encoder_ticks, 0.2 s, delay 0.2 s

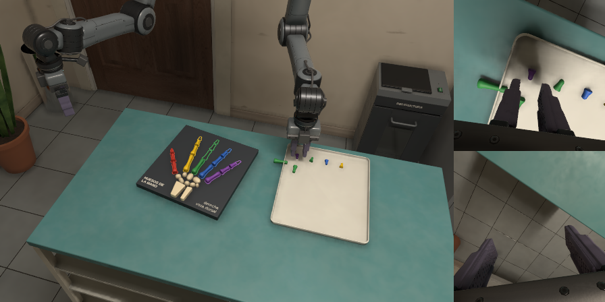R joints 29 3 0 79 9 -108 22, 583 -277 187, 0 1 -100, 52 85 0, 94. L joints -18 -11 31 114 -8 -92 0, 271 384 45, 0 0 -100, -43 90 0, 27. Torso joints 574. Base. Camera 1099 608 892, -60 -36 -72, -51 86 0
2377,2079,2046,2945,2150,820,2295,94,1846,1917,2404,3340,1959,996,2053,27,574,0,0,2048

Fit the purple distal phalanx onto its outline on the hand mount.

2377,2079,2046,2945,2150,820,2295,94,1845,1923,2402,3306,1950,1027,2039,27,574,0,0,2048
